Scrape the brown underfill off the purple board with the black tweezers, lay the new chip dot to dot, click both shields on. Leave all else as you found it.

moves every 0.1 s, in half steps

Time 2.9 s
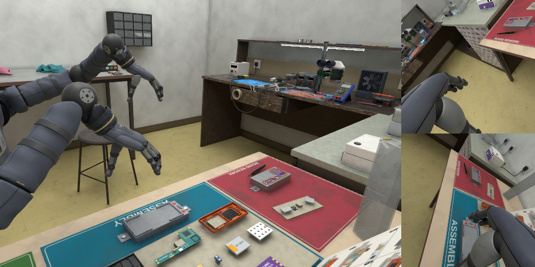C520 R457584399500600500595500532096t515488623i521606624m504606625r487607622l472604602e404581332 L447560497500600500405500468096t515512623i521394624m504394625r487393622l472396602e370547539

hold
R500496500 L500496500
R500488500e500490500 L500488500e500490500
R500478500e498478500 L500478500e500478500
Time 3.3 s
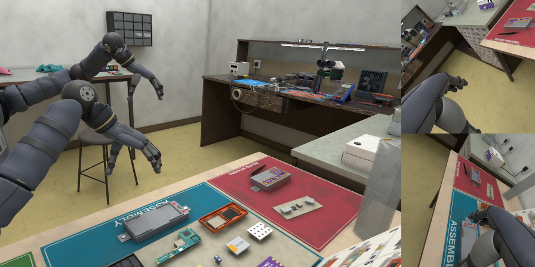C520 R457582399500600500595500532096t515488623i521606624m504606625r487607622l472604602e405580332 L447558497500600500405500468096t515512623i521394624m504394625r487393622l472396602e370546539

R498468500e498468498 L498470500e500468502
R498460500e500460500 L498460500e500460500
R500452500e502456502 L500452500e500454498
R500448500e503454504 L500448500e501452496
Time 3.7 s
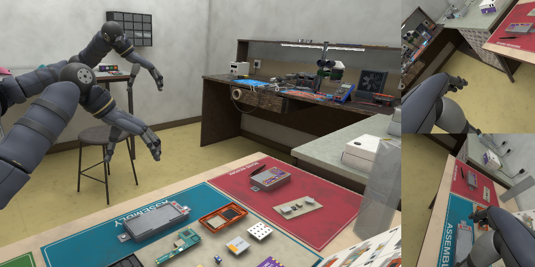C520 R457572399500600500595500532096t515488623i521606624m504606625r487607622l472604602e405572332 L447548497500600500405500468096t515512623i521394624m504394625r487393622l472396602e370537539

R500452500e502456502 L500454500e500456498
R500460500e500460500 L500458500e500460500
R500462502e500460500 L500460500e500460500
R500458500e500458500 L500460500e500460500
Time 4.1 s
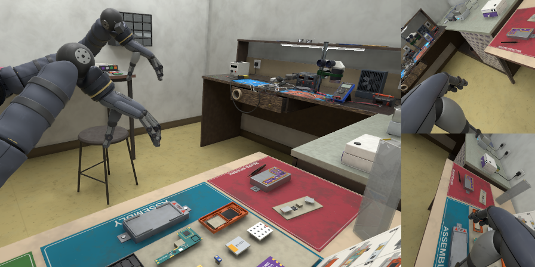C520 R457563399500600500595500532096t515488623i521606624m504606625r487607622l472604602e405562332 L447539497500600500405500468096t515512623i521394624m504394625r487393622l472396602e370527538

R500456500e500458500 L498458500e500460500
R500460500e500460500 L498460500e500460502
R500458500e500458500 L500458500e500458500
R500460500e498458500 L500460502e500458500
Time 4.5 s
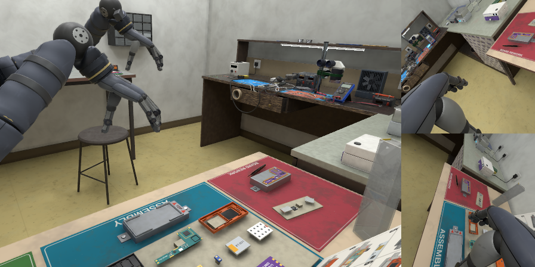C520 R457553399500600500595500532096t515488623i521606624m504606625r487607622l472604602e405553332 L447529497500600500405500468096t515512623i521394624m504394625r487393622l472396602e370518538

R498460500e498460500 L500460500e500460500
R498458500e500460500 L500458500e500458500
R500458500e500458500 L500458500e500458500
R500460500e500458500 L498458500e500460500
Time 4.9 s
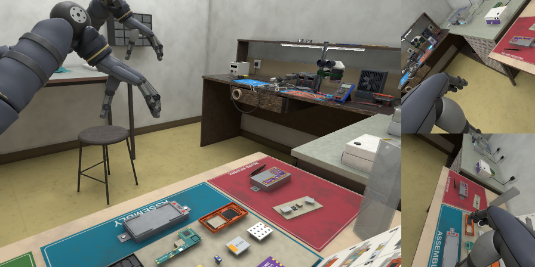C520 R457544399500600500595500532096t515488623i521606624m504606625r487607622l472604602e405544332 L447520497500600500405500468096t515512623i521394624m504394625r487393622l472396602e370508538

R500460500e500460500 L498460500e500462500
R500462500e500462500 L500462500e500462500
R500462502e500462500 L500462500e500462500
R500464502e500462500 L500464500e500462502
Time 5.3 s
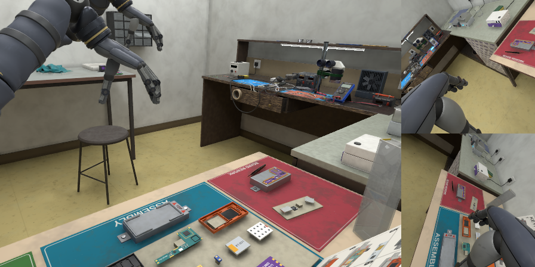C520 R457535399500600500595500532096t515488623i521606624m504606625r487607622l472604602e405535332 L447511497500600500405500468096t515512623i521394624m504394625r487393622l472396602e370500538

R500468500e497462496 L500470500e499464504
R498478500e495472495 L500480502e499474504
R498490500e497488496 L500490500
hold
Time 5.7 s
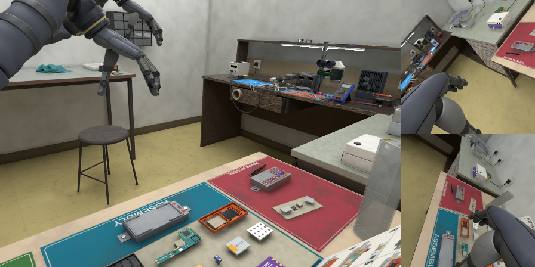C520 R457532399500600500595500532096t515488623i521606624m504606625r487607622l472604602e404529331 L447508497500600500405500468096t515512623i521394624m504394625r487393622l472396602e370494539

hold
L500498500
hold
hold
B505500500
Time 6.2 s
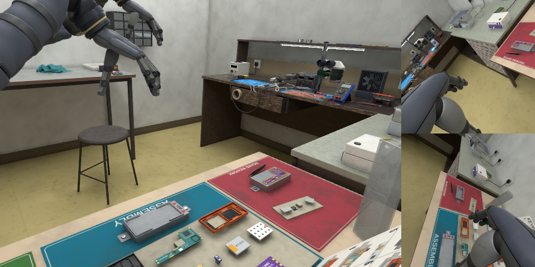C520 R457532399500600500595500532096t515488623i521606624m504606625r487607622l472604602e404529332 L447508497500600500405500468096t515512623i521394624m504394625r487393622l472396602e370494539

B517500500
B531500500
B543500501
B552500501
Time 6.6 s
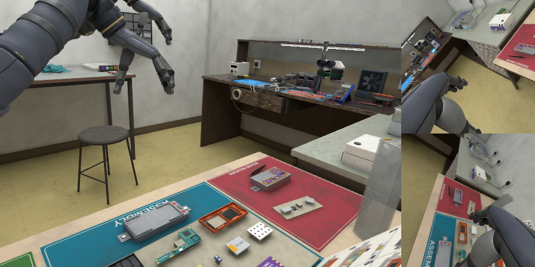C520 R468531403500600500595500532096t515488623i521606624m504606625r487607622l472604602e416529335 L458507501500600500405500468096t515512623i521394624m504394625r487393622l472396602e382494543

B557500501
B557500501
B553500501
B545500501
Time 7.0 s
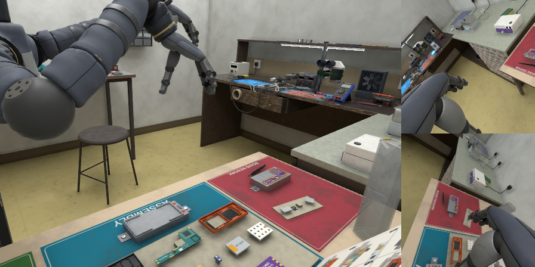C520 R493532412500600500595500532096t515488623i521606624m504606625r487607622l472604602e440529344 L483508510500600500405500467096t515512623i521394624m504394625r487393622l472396602e405494551

B533500501
B519500500
B507500498
B504500491
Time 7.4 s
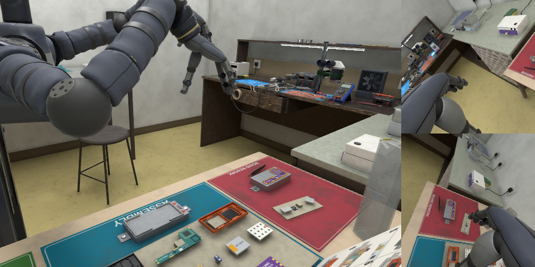C520 R502532415499600500595501532096t515488623i521606624m504606625r487607622l472604602e450529347 L492508513499600500405499467096t515512623i521394624m504394625r487393622l472396602e415494554

B509500479
R504502499 B515500466
R510506497 L512506500 B520499455
L508504497 B525499445
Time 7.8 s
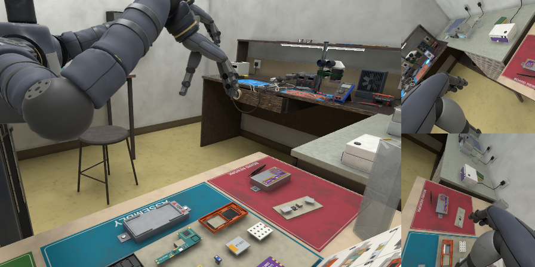C520 R503532402500600500597500523096t515488623i521606624m504606625r487607622l472604602e445529340 L503508501500600500403500477096t515512623i521394624m504394625r487393622l472396602e430494550

R499500496 B529498438
B531498432
R500500498 L500500498 B533498429
B534498427
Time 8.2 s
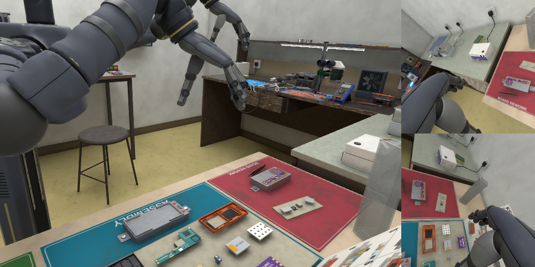C520 R504532375500600500600500503096t515488623i521606624m504606625r487607622l472604602e433529326 L523508472500600500400500497096t515512623i521394624m504394625r487393622l472396602e463494534

L502500498 B535498425
R498500498 B534498426
B532498430
B529498436
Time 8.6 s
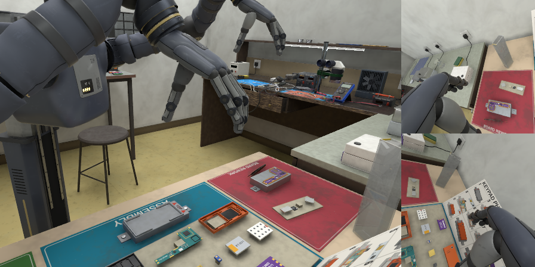C520 R498532346500600500598500480096t515488623i521606624m504606625r487607622l472604602e418529314 L540508435500600500402500520096t515512623i521394624m504394625r487393622l472396602e494494510

B525498445
R499498504 L497498504 B521499455
B516499466
L499498506 B511499476
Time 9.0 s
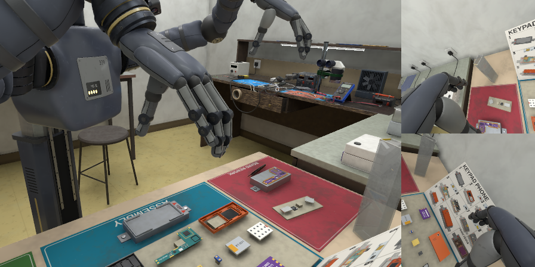C520 R491532328500600500594500466096t515488623i521606624m504606625r487607622l472604602e407529309 L545508411500600501406500534096t515512623i521394624m504394625r487393622l472396602e511494491

R499498504 B506499488
L497498506
R499498504
hold
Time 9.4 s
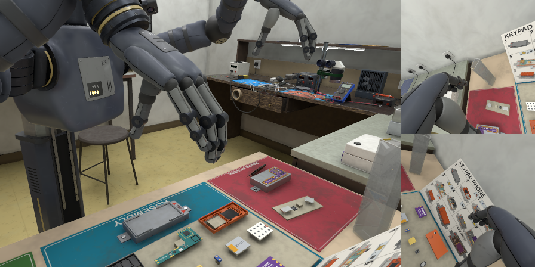C520 R490532326500600500593500464096t515488623i521606624m504606625r487607622l472604602e406529308 L545508408500600500407500536096t515512623i521394624m504394625r487393622l472396602e513494489

hold
hold
B500500500
Li499500500m500508500r500502501
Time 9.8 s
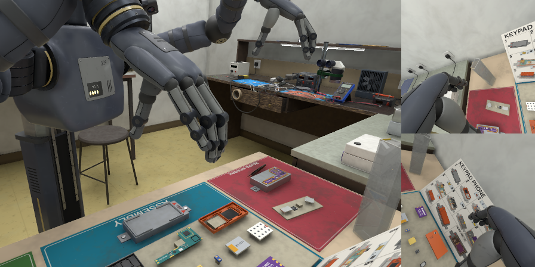C520 R490532326500600500593500464096t515488623i521606624m504606625r487607622l472604602e406529308 L545508408500600500407500536096t515512623i521394624m504394625r487393622l472396602e513494489

Li497500500m500530494r500525500l501510505
Li495500500m501553474r501555484l504540505
Li495500500m502552453r502560458l507562484
Lm502531457r502539446l506553457
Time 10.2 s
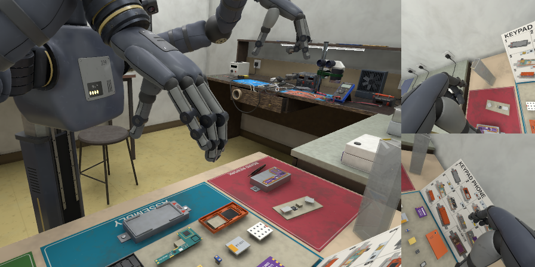C520 R490532326500600500593500464096t515488623i521606624m504606625r487607622l472604602e406529308 L545508408500600500407500536076t515512623i517395624m505446601r488446606l476436607e513494489

Lm501510474r501514461l503526456
Lr501502483l500503472
Lr501500495l500500492
Ll501500498
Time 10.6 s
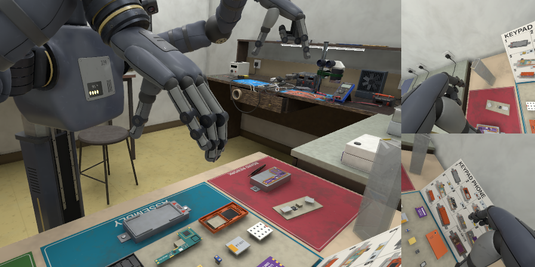C520 R490532326500600500593500464096t515488623i521606624m504606625r487607622l472604602e406529308 L545508408500600500407500536072t515512623i515395624m506456575r490460566l478462562e513494489

Ll501500498
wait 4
L500502502t500499500i500502501
L501518510500502500500t500491502i500515502
L501536522500504500500t500489501i500517499
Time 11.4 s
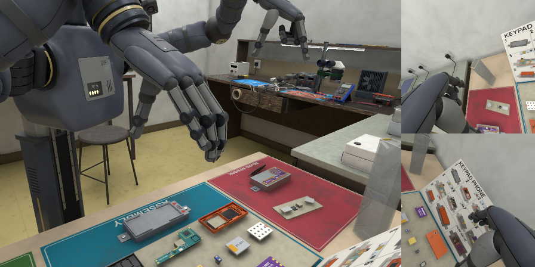C520 R490532326500600500593500464096t515488623i521606624m504606625r487607622l472604602e406529308 L545509409500600501407500537067t515510624i515399625m506456575r491460566l479461560e513496490

L503560537498506498500t500486500i500514497
L504578545498508498500t500488495i500510487
L505588551500510500500t500489490i501511484
L505590553500512500500t500488484i501510487e498552578
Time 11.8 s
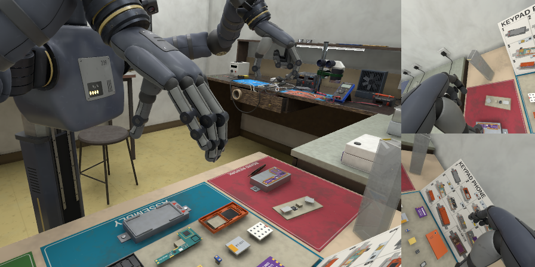C520 R490532326500600500593500464096t515488623i521606624m504606625r487607622l472604602e406529308 L546525418501600500409501542040t515493620i515419614m506456575r491460566l479461560e516507504

L503592553498510498500t500490486i501510493
L503592553498510498500t501489491i501510498
L503592553500510500500t501489497i501512500
L503592551500510500500t502488499i501510500
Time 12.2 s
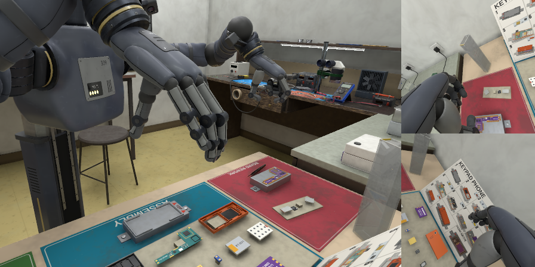C520 R490532326500600500593500464096t515488623i521606624m504606625r487607622l472604602e406529308 L547546430502600499413503549020t516479607i517432607m506456575r491460566l479461560e513519520

L505592551498512498500t501491500i500505500
L505590553498512498500i501503500
L503590553498510498500t500497500i500501500e466532560
L503592553498510500500t500498497i502509496m500500498r500500499l500499499e464526556
